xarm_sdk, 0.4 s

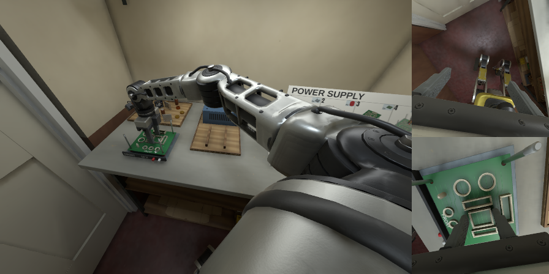R 595 -198 41, 0 0 -100, 61 -79 0, 47. L 282 192 366, 0 0 -100, 0 -100 0, 110. Base. Head -42 42. Camera 102 -57 450, 55 -50 -67, -67 -74 0
right.set_servo_cartesian([595.2, -198.3, 40.8, 180.0, 0.3, 37.7])
right.set_gripper_position(366)
left.set_servo_cartesian([282.4, 192.0, 366.1, -180.0, 0.0, 0.0])
left.set_gripper_position(850)
base.move(0.0, 0.0, 0.0)
head.move(-42.4, 41.8)

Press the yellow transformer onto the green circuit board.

right.set_servo_cartesian([596.5, -203.0, 116.4, 179.9, 0.7, 39.6])
left.set_servo_cartesian([282.4, 192.1, 366.2, -180.0, 0.0, 0.0])
